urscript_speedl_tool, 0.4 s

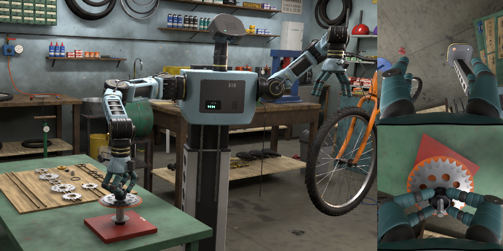R -202 481 1369, 0 100 0, 49 0 87, 16, tips 19 -16 109, 19 17 109, -19 18 109, -19 -18 109. L 559 151 1705, 0 100 0, -98 0 -19, 112, tips 19 66 131, 19 -66 131, -19 -66 131, -19 66 131. Base. Camera 595, 1 17 98, 100 -4 0

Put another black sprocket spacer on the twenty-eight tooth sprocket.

speedl(in_tool([-0.002, 0.000, 0.027, 0.00, 0.00, 0.00]), a=5) # right
rq_move(223) # right
set_thumb([0.000, 0.000, 0.000]) # right
set_index([0.000, 0.003, 0.000]) # right
set_middle([0.000, 0.008, 0.003]) # right
set_ring([0.000, -0.011, 0.005]) # right
speedl(in_tool([0.000, 0.000, 0.000, 0.00, 0.00, 0.00]), a=5) # left
rq_move(0) # left
set_thumb([0.000, 0.000, 0.000]) # left
set_index([0.000, 0.000, 0.000]) # left
set_middle([0.000, 0.000, 0.000]) # left
set_ring([0.000, 0.000, 0.000]) # left
set_base([0.000, 0.000, 0.000])
